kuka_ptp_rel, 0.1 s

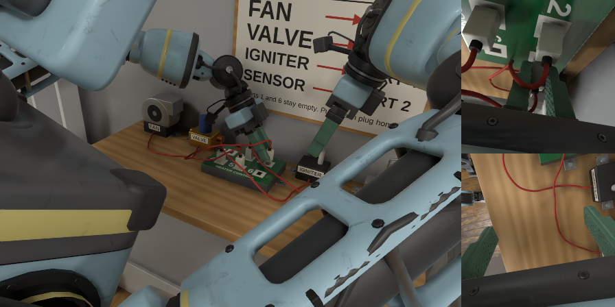R joints 153 26 -117 71 -42 83 114, 582 -141 176, -7 31 -95, 97 22 0, 100. L joints 139 16 -121 68 -37 48 133, 648 19 50, 13 -56 -82, 97 23 0, 17. Torso joints 365. Base. Camera 63 -359 433, 67 56 -49, 66 -75 5

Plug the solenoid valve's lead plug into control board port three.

R: PTP_REL {A1 -0.06, A2 -0.04, A3 0.00, A4 -0.14, A5 0.01, A6 0.04, A7 -0.07}
L: PTP_REL {A1 -0.46, A2 -0.07, A3 -0.07, A4 -0.11, A5 -0.11, A6 -0.32, A7 -0.18}
L: GRIP(0.0)
